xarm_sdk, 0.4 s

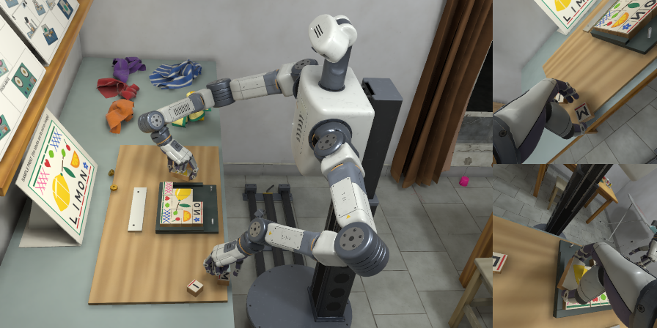R 500 -113 892, 0 0 -100, -92 39 0, 67, tips 15 7 124, 24 89 125, 6 88 125, -10 43 56, -22 42 51. L 366 318 859, -1 0 -100, -98 19 1, 52, tips 15 -13 124, 24 -80 125, 6 -80 125, -10 -40 66, -22 -39 59. Base. Camera 471 1316 2029, -11 -79 -61, -99 8 7
right.set_servo_cartesian([500.4, -113.5, 892.0, -179.9, -0.1, -112.8])
right.set_gripper_position(592)
right.move_thumb(15.3, 7.0, 124.3)
right.move_index(23.6, 89.3, 125.5)
right.move_middle(6.2, 88.4, 125.4)
right.move_ring(-10.3, 43.2, 56.2)
right.move_little(-21.7, 41.7, 51.2)
left.set_servo_cartesian([366.1, 318.0, 859.5, 179.6, 0.1, -101.1])
left.set_gripper_position(458)
left.move_thumb(14.6, -13.4, 124.3)
left.move_index(24.1, -80.0, 125.3)
left.move_middle(6.0, -80.3, 125.2)
left.move_ring(-9.9, -39.8, 66.2)
left.move_little(-21.6, -39.2, 59.0)
base.move(0.0, 0.0, 0.0)

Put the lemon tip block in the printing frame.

right.set_servo_cartesian([475.4, -92.2, 890.6, -180.1, -0.1, -91.6])
right.set_gripper_position(462)
right.move_thumb(15.3, 16.4, 124.2)
right.move_index(23.6, 86.3, 125.5)
right.move_middle(6.3, 82.0, 124.4)
right.move_ring(-10.5, 43.1, 55.9)
right.move_little(-21.4, 41.4, 51.0)
left.set_servo_cartesian([365.8, 318.0, 859.1, 179.6, 0.0, -101.1])
left.set_gripper_position(459)
left.move_thumb(14.6, -13.2, 124.3)
left.move_index(24.2, -80.0, 125.2)
left.move_ring(-9.9, -39.8, 66.3)
left.move_little(-21.5, -39.3, 58.9)
base.move(0.0, 0.1, 0.0)
